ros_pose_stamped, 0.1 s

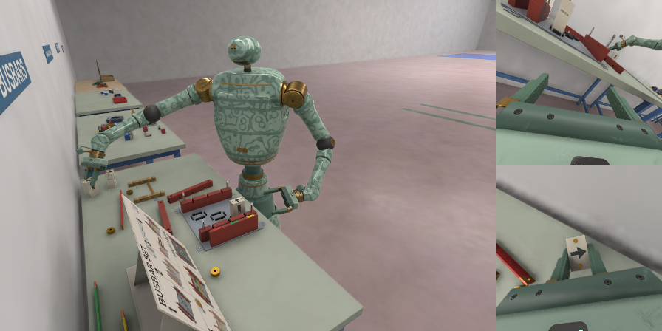R 580 -609 917, 60 3 -80, 5 -100 0, 31. L 327 206 826, 58 -81 -7, -76 -57 33, 110. Base. Camera 1362 511 1532, -84 -33 -43, -36 93 -2
right_pose: {position: {x: 0.5804, y: -0.6094, z: 0.9172}, orientation: {x: -0.949, y: -0.022, z: -0.316, w: 0.007}}
right_gripper: {position: 0.0308}
left_pose: {position: {x: 0.3270, y: 0.2057, z: 0.8256}, orientation: {x: 0.697, y: -0.222, z: 0.546, w: 0.408}}
left_gripper: {position: 0.1100}
base: {forward: 0.0000, left: 0.0000, turn_left: 0.000}

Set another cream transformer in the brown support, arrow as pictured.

right_pose: {position: {x: 0.5806, y: -0.6085, z: 0.9227}, orientation: {x: -0.948, y: -0.022, z: -0.317, w: 0.007}}
right_gripper: {position: 0.0206}
left_pose: {position: {x: 0.3270, y: 0.2058, z: 0.8256}, orientation: {x: 0.697, y: -0.222, z: 0.546, w: 0.408}}
base: {forward: 0.0000, left: -0.0001, turn_left: 0.000}
